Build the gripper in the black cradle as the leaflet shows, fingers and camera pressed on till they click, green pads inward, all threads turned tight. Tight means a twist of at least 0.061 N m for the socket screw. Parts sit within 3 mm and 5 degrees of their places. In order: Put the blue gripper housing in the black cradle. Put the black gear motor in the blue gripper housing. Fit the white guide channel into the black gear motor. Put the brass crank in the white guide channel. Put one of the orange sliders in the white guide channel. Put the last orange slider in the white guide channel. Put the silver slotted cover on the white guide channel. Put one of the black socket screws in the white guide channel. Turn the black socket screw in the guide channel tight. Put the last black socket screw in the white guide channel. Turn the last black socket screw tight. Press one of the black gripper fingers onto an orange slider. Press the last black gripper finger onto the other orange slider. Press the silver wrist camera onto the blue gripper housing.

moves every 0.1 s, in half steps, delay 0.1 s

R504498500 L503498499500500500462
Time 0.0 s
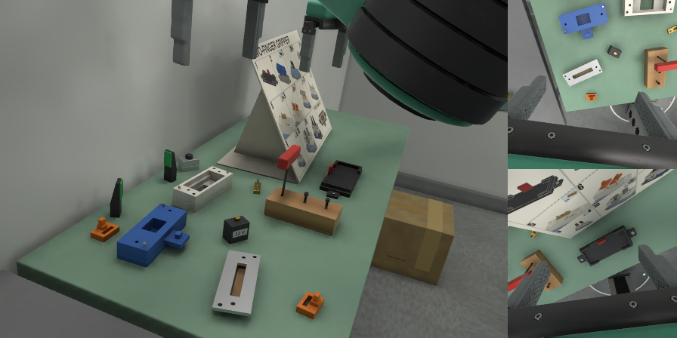C524 R540546490500600500567500574110e616505543 L492531399500600499567501574110e531504319

R510500522 L496516500500510500500
R519502555 L485546498500528500500e496524500
R530504589 L474578497500544500500e495540497
R535506608 L465598496502554501500e500532496
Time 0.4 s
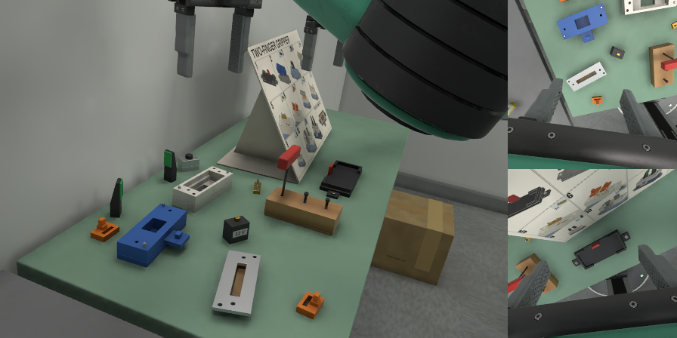C524 R543546497500600500567500574110e619505546 L489537399500600499576501565072e530506319

R538508614 L462608494501560503500e500524496
R540508615 L460608493501562503500e496524500
R540504615 L461610491500562500500
R539506617 L460612493502564501500
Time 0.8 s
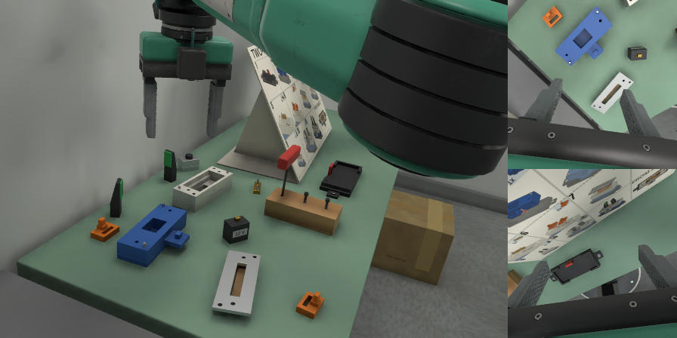C524 R550548521500600500567500574110e632508558 L481560397500600500596500526072e530512318

R538506614 L459606495501562503500
R536506606 L464598495501556503500
R530506589 L470580496501548503500
R525504570 L477562496502538501500
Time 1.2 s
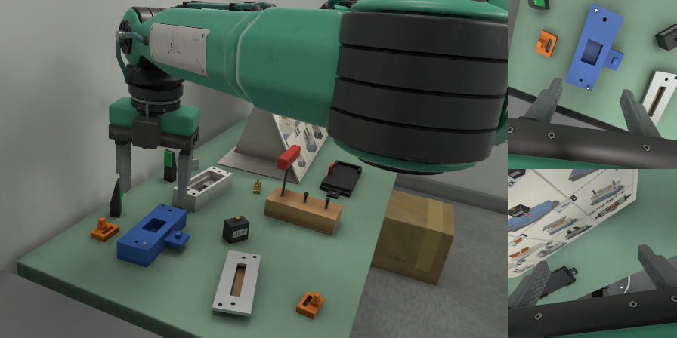C524 R557549544500600500567500574110e645510566 L473582396500600500599500484072e528514321

R517500542 L486538496502524501500
R509498517500500500500 L495514497
R503498502
hold
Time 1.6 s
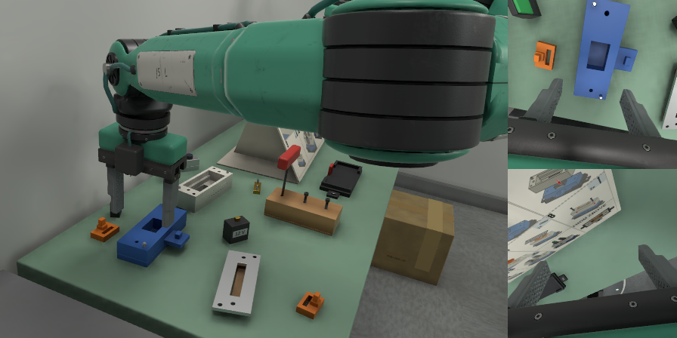C524 R559550552500600500567500574110e650510568 L470590395500600501595500469072e526514323

hold
hold
L503496502
R504496500 L505494503
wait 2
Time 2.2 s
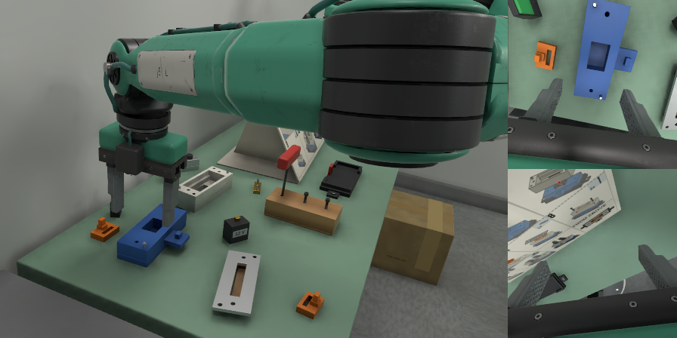C524 R559550552500600500567500574110e650510568 L470589396500600501595500470072e526514323

hold
L505516503
L507536504
L507546504497502501500e487512515
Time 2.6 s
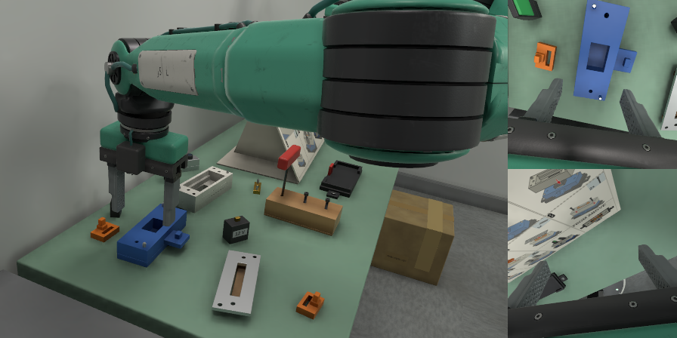C524 R559550552500600500567500574110e650510568 L470590396500600501595500470072e526514323

L503542502e491512511
L503532502e491510511
L502520501
L503510499
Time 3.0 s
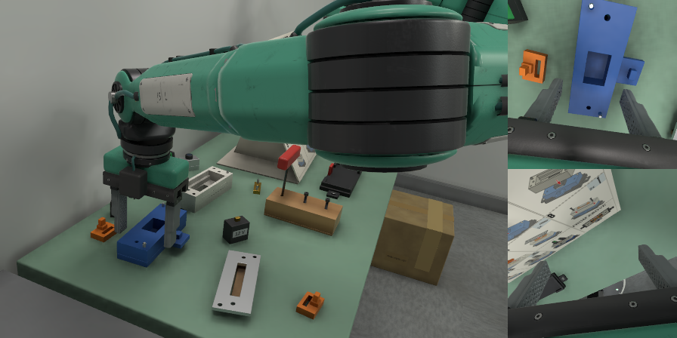C524 R559550552500600500567500574110e650510568 L471600397500600500595500469072e524516325

hold
hold
hold
L502496501500500500460
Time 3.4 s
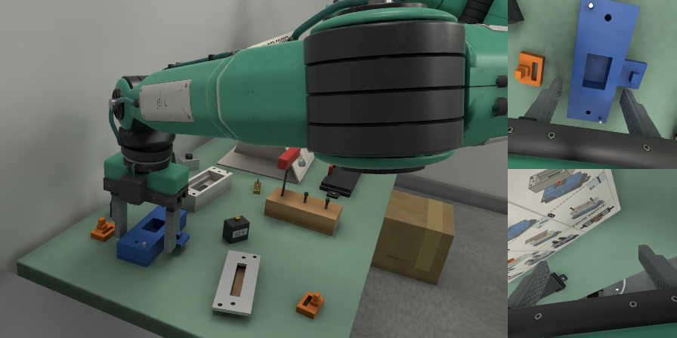C524 R559550552500600500567500574110e650510568 L471601397500600500595500469072e524517326

L502496501500500500460
L503498499502500501460
L503498499502500501490
L504486500500500500490
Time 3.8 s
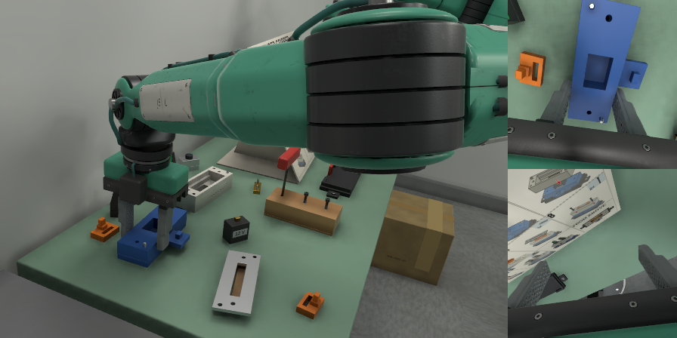C524 R559550552500600500567500574110e650510568 L471601397500600500595500469049e524517325

L507462504500500500490
L521434516
L544414532
L562404549500502500500
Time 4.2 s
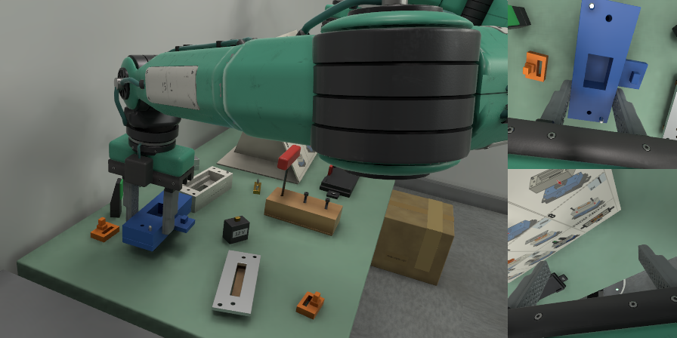C524 R559550552500600500567500574110e650510568 L473592399500600500595501469049e525516324

L573404558
L578408561
L578410561501502498500e486470524
L580408562
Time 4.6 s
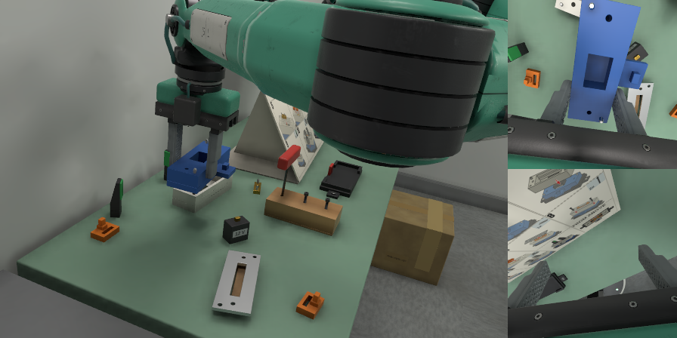C524 R559550552500600500567500574110e650510568 L488573410499600500595501468049e525514324

L580406562
L580408562498502499500
L580408562
L586422568501502498500
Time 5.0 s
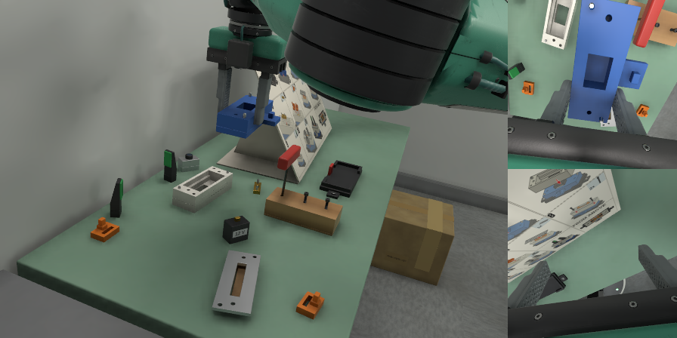C524 R559550552500600500567500574110e650511568 L503555423499600500594501467049e522507331

L593442575501502498500e473448570
L597478577e473452575
L596518578500502500500e472464585
L593552575e471480590
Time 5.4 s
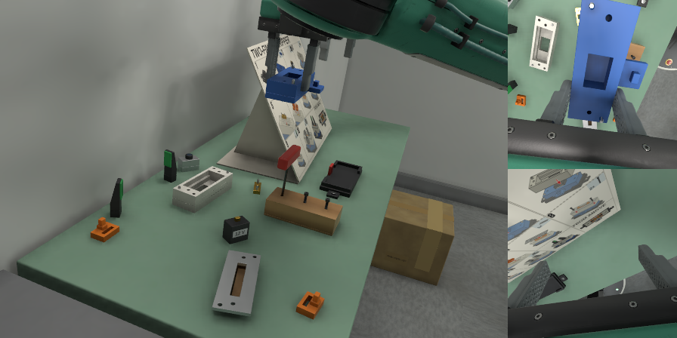C524 R559550552500600500567500574110e650510568 L522546438499600500594501466049e517497343

R503498499 L588570572501502498500e473488595
L586578571501502498500e474496605
L586578568e477502612
L586578568503502499500e484506620
